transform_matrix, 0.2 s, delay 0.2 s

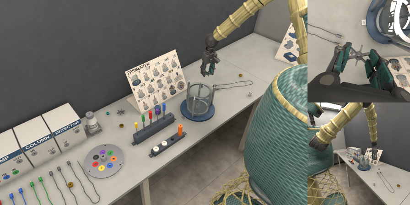R 696 -317 189, 0 -1 -100, 43 90 0, 47. Base. Camera -48 782 1112, 56 -47 -68, -66 -75 -3
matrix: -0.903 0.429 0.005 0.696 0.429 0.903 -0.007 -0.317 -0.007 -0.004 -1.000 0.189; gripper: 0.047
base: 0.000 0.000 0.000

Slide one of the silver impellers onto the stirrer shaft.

matrix: -0.869 0.494 -0.003 0.660 0.494 0.869 -0.009 -0.239 -0.002 -0.009 -1.000 0.241; gripper: 0.037
